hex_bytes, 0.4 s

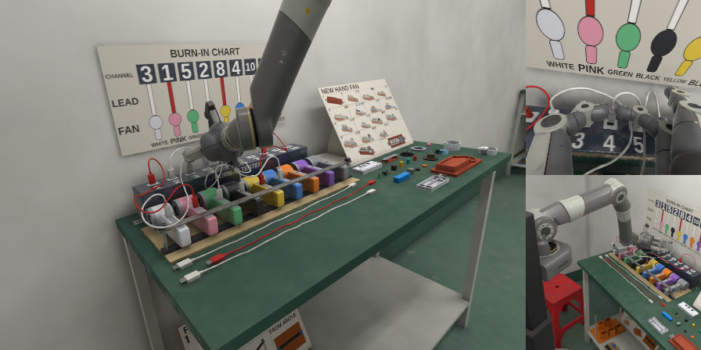R -180 205 824, -55 34 76, 78 -9 61, 8, tips 0 -18 158, 30 94 177, 0 13 160, -30 94 177. Base. Camera 341, -2 33 94, 100 7 0

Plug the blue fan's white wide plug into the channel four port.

7C77F9817800800800FFF800800800800800800800800800800800800800800800
